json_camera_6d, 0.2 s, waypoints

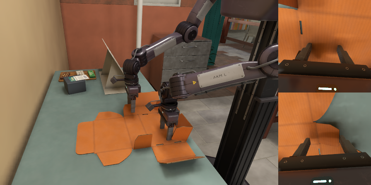R -41 69 949, -3 91 41, -23 -41 88, 81. L 117 175 820, -4 89 45, -24 -44 86, 70. Base. Camera 1314, 4 -89 -45
{"right": {"position": [-0.041, 0.069, 0.949], "rotation": [-0.972, 0.071, -0.224, -0.233, -0.406, 0.884], "gripper": 0.081}, "left": {"position": [0.117, 0.175, 0.820], "rotation": [-0.971, 0.072, -0.228, -0.236, -0.443, 0.865], "gripper": 0.070}, "base": [0.000, 0.000, 0.000]}

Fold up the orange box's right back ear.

{"right": {"position": [-0.036, 0.065, 0.927], "rotation": [-0.969, 0.079, -0.232, -0.245, -0.387, 0.889], "gripper": 0.080}, "left": {"position": [0.119, 0.184, 0.825], "rotation": [-0.971, 0.074, -0.225, -0.235, -0.442, 0.866], "gripper": 0.070}, "base": [0.000, 0.000, 0.000]}
